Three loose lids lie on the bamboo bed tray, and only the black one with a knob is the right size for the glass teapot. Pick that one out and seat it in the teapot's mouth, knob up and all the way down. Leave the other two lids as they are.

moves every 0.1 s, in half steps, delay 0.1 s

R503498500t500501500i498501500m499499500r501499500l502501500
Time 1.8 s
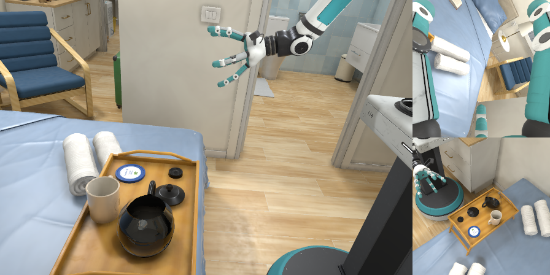C529 R513558491405529505505499600158t500410647i585472647m553573647r447573647l415472647e620457451

Rt500503500i495502501m497496501r503496501l505502501
Rt500526507i484505505m490487505r510487505l516505505
Rt500526506i484505504m490487504r510486504l516505504
Rt500526505i484505504m490486504r510486504l516505504
Rt500526501i484505502m490486502r510486502l516505502
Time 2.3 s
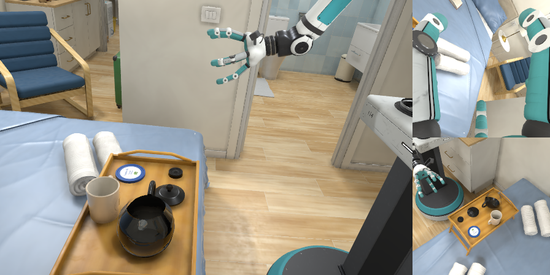C529 R513558491405529505505499600133t500431652i573476650m545563650r455562650l427476650e620457451

Rt500522500i484505502m490486502r510486502l516505502
Rt500516499i484505501m490486501r510486501l516505501
Rt500510498i484505500m490486500r510486500l516505500
Rt500508497i484505499m490486499r510486499l516505499
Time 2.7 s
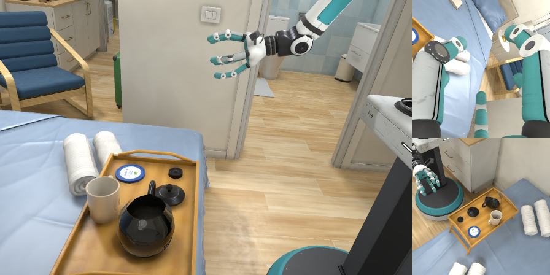C529 R513558491405529505505499600088t500458653i554482653m533546653r467546653l446482653e620457451

Rt500508496i484505498m490486498r510487498l516505498
Rt500508495i488504497m491487497r510487497l515505497
Ri491503497m492488496r509487496l514505496
Ri494502497m494491496r509487495l511504496
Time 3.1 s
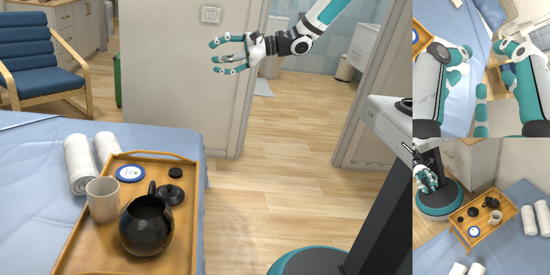C529 R513558491405529505505499600049t500470648i534489650m520528650r480528651l467489650e620457451

Ri495502497m496494497r509487494l507502497
Ri496501497r509488493l504501498
Rr508488493
R503496500r508489492
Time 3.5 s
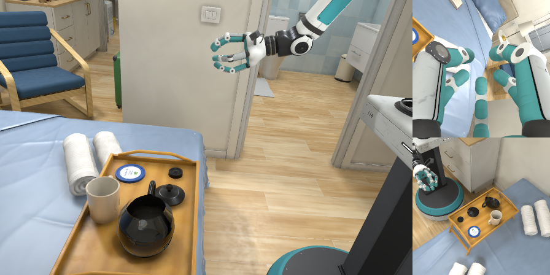C529 R513558491405529505505499600030t500472647i528491647m515520647r491512643l476492647e620457451

Rr508489491
Rr508490491
Rr507490490
R501504498r504494494
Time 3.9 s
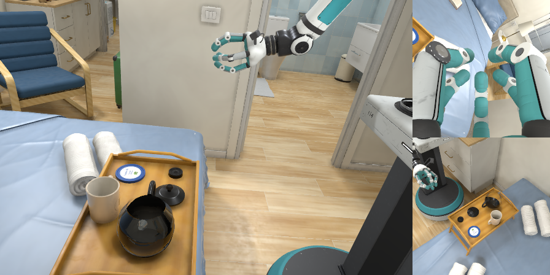C529 R513558491405529505505499600020t500472647i527491646m515520647r500501634l476492647e621457451

R496520486494502498500r504494494
R493540471487504494500r504495493
R489560453478506492500r504495493
R489572440473508489500r504495493
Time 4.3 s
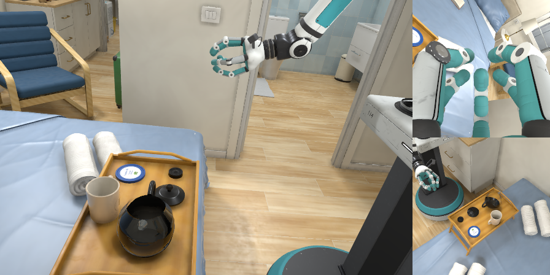C529 R512562488405532505506503600026t500472647i527491646m515520647r505493626l477492647e618458451

R490578433472510487500r503495493
R494578431473510489500r503495493
R495578429473510489500r503496493
R494578431472512487500r503496492
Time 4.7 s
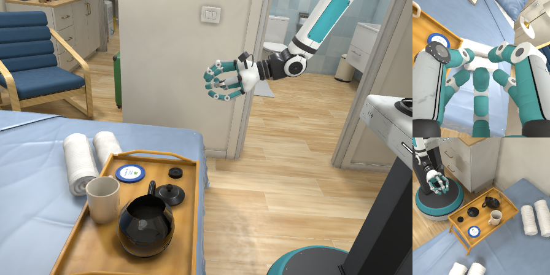C529 R510581472409541504515525596031t500472647i527491646m515520647r510486616l477492647e604464450

R494578431472512487500r503497493
R494578431473512489500r502498494
R492578430473514489500r501499495
R491578431473514489500r500499496
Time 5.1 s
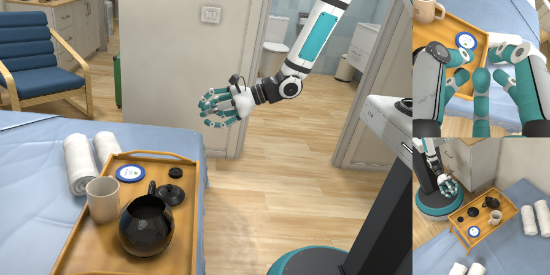C529 R508599457413550503527542587034t500472647i527491646m515520647r513483608l477492647e591472445

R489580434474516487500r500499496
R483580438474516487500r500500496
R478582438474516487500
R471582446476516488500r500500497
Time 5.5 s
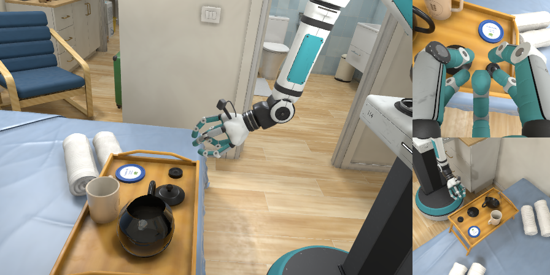C529 R505615444418558503540553575034t500472647i527491646m515520647r513482604l477492647e582480439

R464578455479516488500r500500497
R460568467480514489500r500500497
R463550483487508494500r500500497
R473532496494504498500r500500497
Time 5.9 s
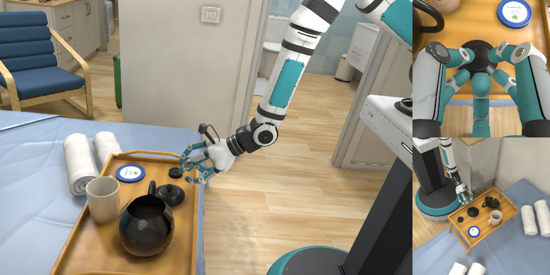C529 R496634433424565502553561559034t500472647i527491646m515520647r513482600l477492647e570496432

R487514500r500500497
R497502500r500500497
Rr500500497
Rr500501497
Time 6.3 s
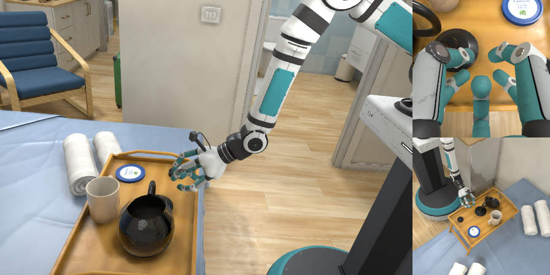C529 R493637433425566502554561558034t500472647i527491646m515520647r513482597l477492647e569498431

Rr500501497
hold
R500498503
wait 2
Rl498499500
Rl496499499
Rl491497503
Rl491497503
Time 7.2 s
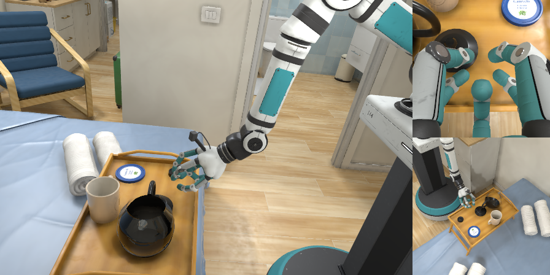C529 R493637433425566502554561558034t500472647i527491646m515520647r513483593l475492646e569498432

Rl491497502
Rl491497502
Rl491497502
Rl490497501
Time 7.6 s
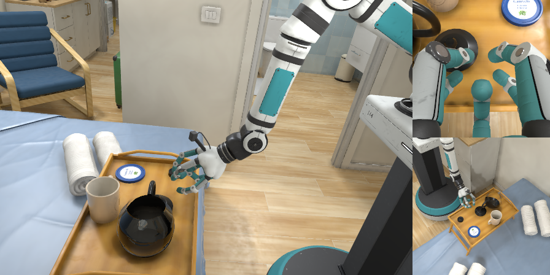C529 R493637433425566502554561558034t500472647i527491646m515520647r513483593l464488649e569498432

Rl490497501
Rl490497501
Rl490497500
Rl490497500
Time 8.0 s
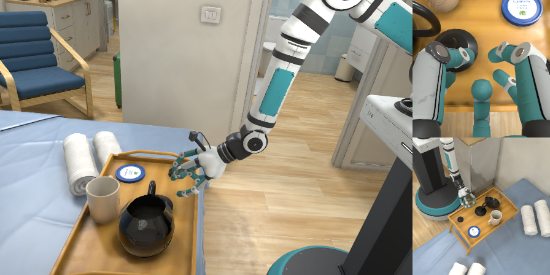C529 R493637433425566502554561558034t500472647i527491646m515520647r513483593l452485651e569498432

Rl490497500
R499496502l490497499
R484484507500494500500l490497499
R466474511500490500500l490497499
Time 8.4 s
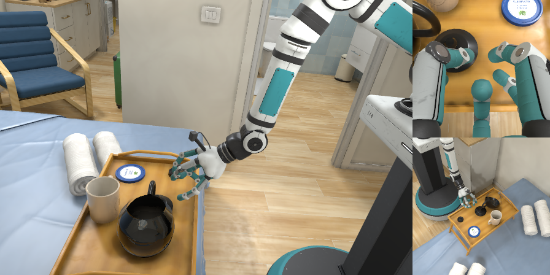C529 R493637433425566502554561558034t500472647i527491646m515520647r513483593l441481651e569498432

R460478511500490500500l490497498
R464488507500492500500l491497498
R478496505500494500500l492497498
Rl492497498
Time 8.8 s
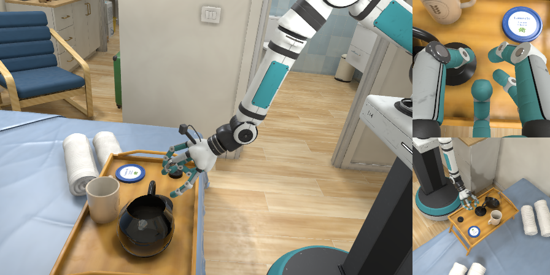C529 R484633435425566496550561562034t500472647i527491646m515520647r513483593l428477649e569497435

Rl494498498
hold
hold
hold
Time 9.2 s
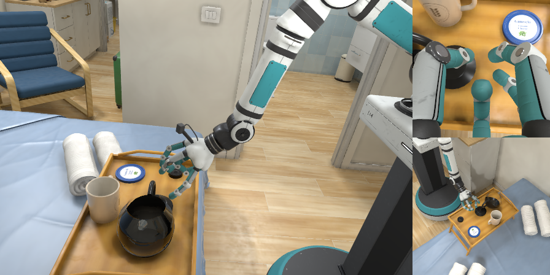C529 R484633435425566496550561562034t500472647i527491646m515520647r513483593l421474647e569497435

hold
R501498498
hold
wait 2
R487510500
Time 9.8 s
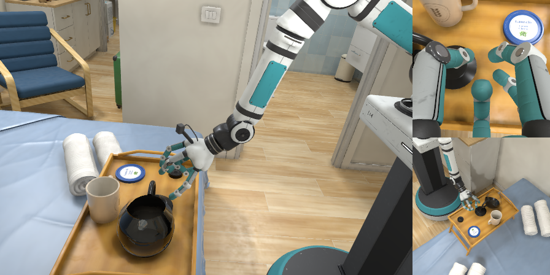C529 R484633435425566496550561562034t500472647i527491646m515520647r513483593l421474647e569497435

R474522500497500500500
R470528499
R473522499
R480516499
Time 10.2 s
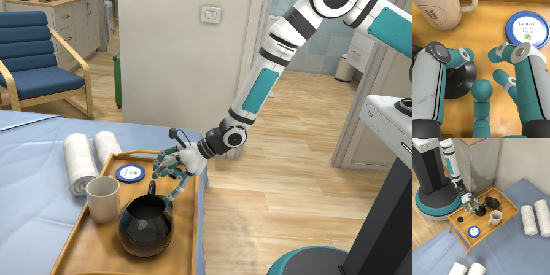C529 R479638434425566495550561561034t500472647i527491646m515520647r513483593l421474647e567502435

R486512502
R489504507
R494500513
R492498519
